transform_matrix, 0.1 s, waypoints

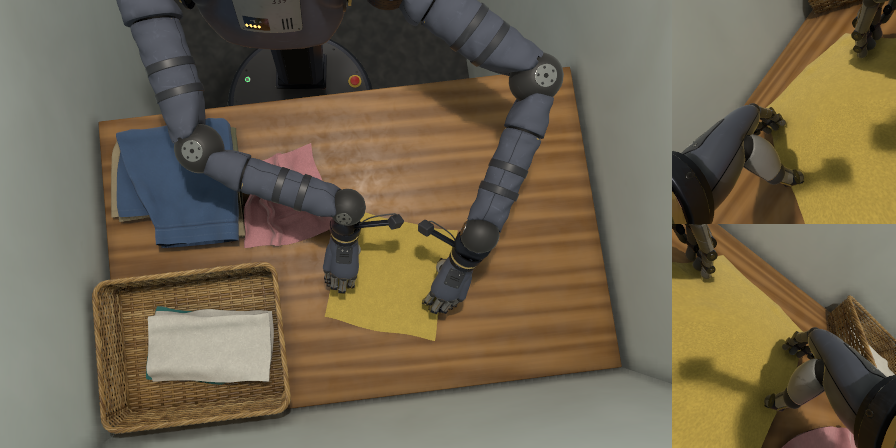R 589 164 21, 3 -1 -100, 100 -5 3, 80, tips 15 -1 124, 21 94 126, 4 94 125, -12 95 122, -28 96 107. L 629 367 23, 3 -1 -100, -95 32 -3, 80, tips 15 1 124, 21 -94 125, 4 -94 125, -13 -95 122, -28 -96 107. Base. Camera 604 134 1169, -10 0 -100, -2 100 0
right matrix: 0.055 0.998 0.029 0.589 0.998 -0.055 -0.005 0.164 -0.004 0.029 -1.000 0.021; gripper: 0.080; thumb: 0.015 -0.001 0.124; index: 0.021 0.094 0.126; middle: 0.004 0.094 0.125; ring: -0.012 0.095 0.122; little: -0.028 0.096 0.107
left matrix: -0.325 -0.945 0.030 0.629 -0.946 0.324 -0.011 0.367 0.001 -0.032 -0.999 0.023; gripper: 0.080; thumb: 0.015 0.001 0.124; index: 0.021 -0.094 0.125; middle: 0.004 -0.094 0.125; ring: -0.013 -0.095 0.122; little: -0.028 -0.096 0.107
base: 0.000 0.000 0.000

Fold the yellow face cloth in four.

right matrix: 0.053 0.998 0.030 0.588 0.999 -0.053 -0.005 0.164 -0.004 0.030 -1.000 0.015; thumb: 0.015 0.000 0.124; index: 0.021 0.095 0.125; little: -0.027 0.095 0.107
left matrix: -0.312 -0.950 0.030 0.629 -0.950 0.311 -0.011 0.367 0.002 -0.032 -0.999 0.015; gripper: 0.081; index: 0.021 -0.093 0.125; little: -0.028 -0.095 0.107
